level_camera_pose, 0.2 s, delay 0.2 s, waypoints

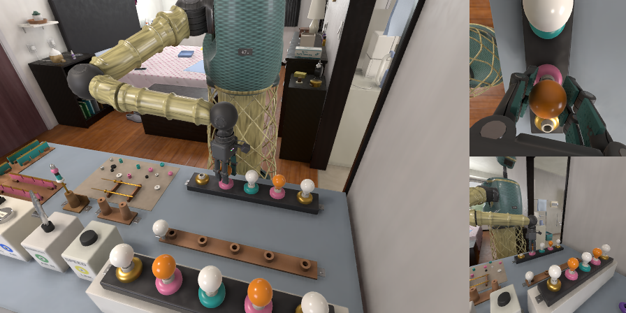R -35 572 648, 0 100 0, -52 0 -86, 41. Camera 656, 0 61 79, 100 1 0
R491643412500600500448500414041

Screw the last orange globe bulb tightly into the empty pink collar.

R491643412501600500402501482037
